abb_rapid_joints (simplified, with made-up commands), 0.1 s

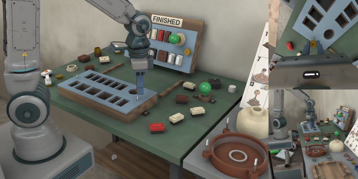R joints 39 3 12 127 -1 50 -160, 371 -161 89, 0 0 -100, 73 69 0, 23. Torso joints 398. Camera -325 -735 565, 67 58 -47, 64 -77 -4
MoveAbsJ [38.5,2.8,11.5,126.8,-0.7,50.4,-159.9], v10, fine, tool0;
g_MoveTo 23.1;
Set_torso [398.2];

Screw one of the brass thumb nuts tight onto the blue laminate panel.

MoveAbsJ [38.3,2.8,11.8,128.4,-0.8,48.9,-161.3], v100, fine, tool0;
g_MoveTo 12.8;
